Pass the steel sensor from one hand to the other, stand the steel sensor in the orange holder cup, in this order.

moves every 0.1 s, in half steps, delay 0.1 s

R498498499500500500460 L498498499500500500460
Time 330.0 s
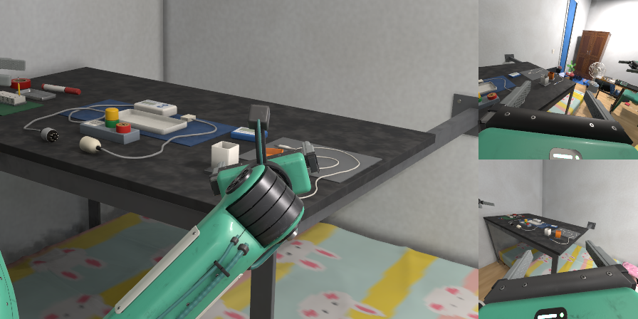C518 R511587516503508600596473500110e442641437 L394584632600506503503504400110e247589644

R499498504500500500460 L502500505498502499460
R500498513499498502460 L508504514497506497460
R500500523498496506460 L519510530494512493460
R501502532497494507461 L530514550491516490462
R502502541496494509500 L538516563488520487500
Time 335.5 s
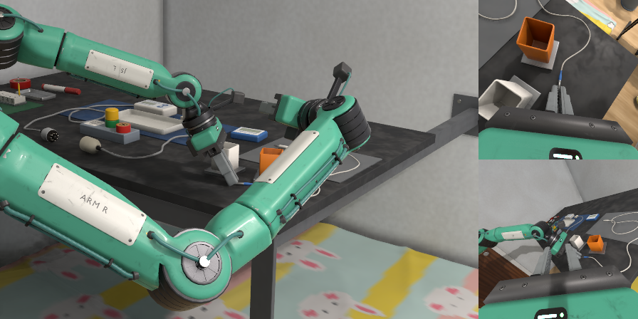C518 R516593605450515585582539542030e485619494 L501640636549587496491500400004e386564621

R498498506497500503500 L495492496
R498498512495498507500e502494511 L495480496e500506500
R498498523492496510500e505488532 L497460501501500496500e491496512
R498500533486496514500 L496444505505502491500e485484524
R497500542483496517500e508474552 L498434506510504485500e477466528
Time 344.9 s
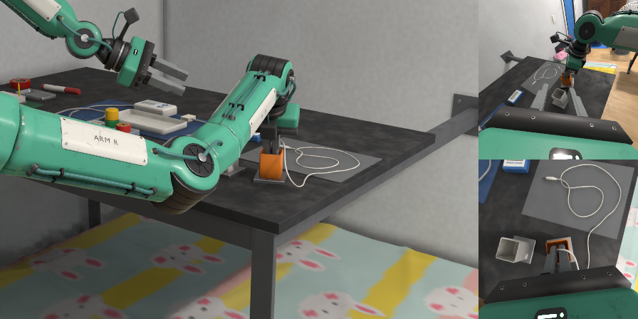C518 R520629649507588547599500485005e479602540 L475591647591541511493541409040e350511635

hold
hold
hold
R498498499500502500510
R498498499500502500508
hold
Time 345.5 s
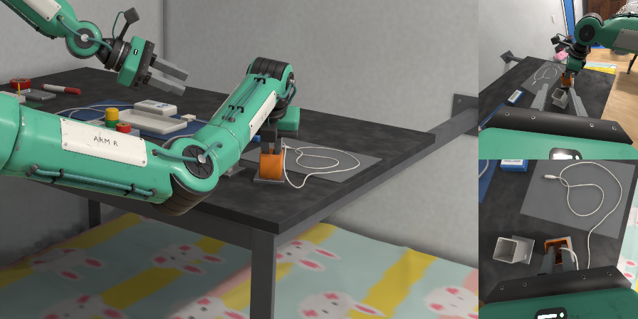C518 R520630649508588546599500484015e479602540 L475591647591541511493541409040e350511635

R496498499
R497494497
R496488494
R495478490
R496470483
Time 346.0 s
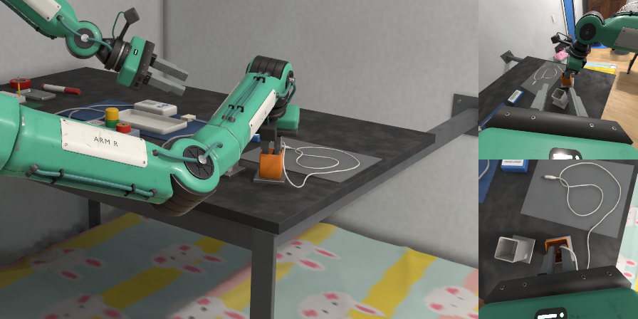C518 R520628648508588546599500484013e479602539 L475591647591541511493541409040e350511635

R495458479
R493448474
R493446472
R495454474
R496468483
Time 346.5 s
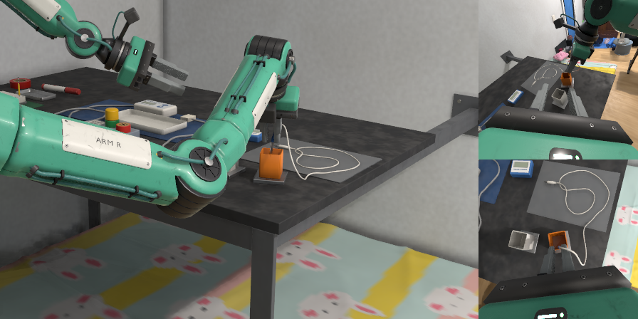C518 R519617642508588547599500484013e482601535 L475591646591541511493541409040e350511635

hold
hold
hold
hold
hold
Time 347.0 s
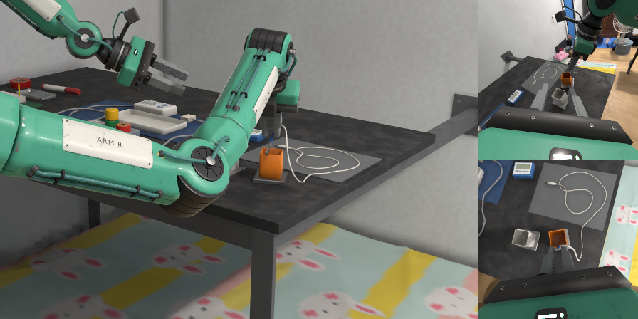C518 R519614640508588546599500484013e483601534 L475591647591541511493541409040e350511635

R495482492500498500537
R494466483
R493446472
R492432465
R493438467e503492499
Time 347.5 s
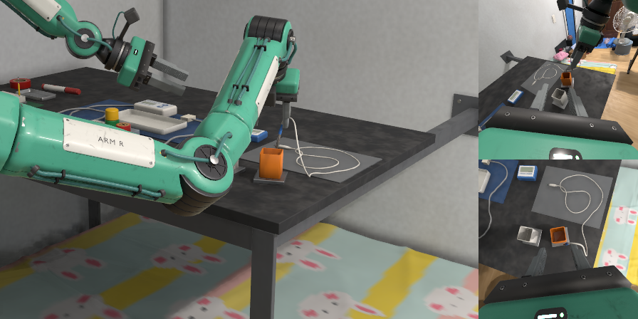C518 R518606636507588547599500485050e485599532 L475591646591541511493541409040e350511635

R495460479e495500507
R495482492500500500500
R497492497
hold
hold
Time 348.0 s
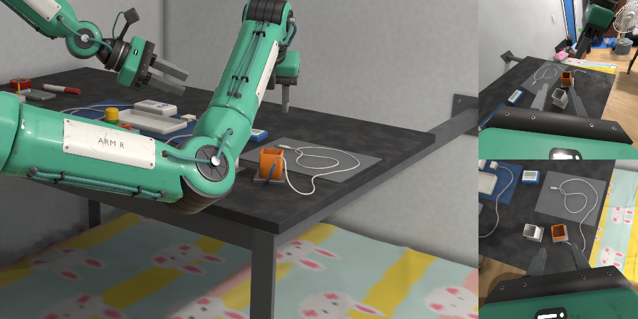C518 R517599632507588547599500485050e485599531 L475591647591541511493541409040e350511635

hold
hold
hold
hold
hold
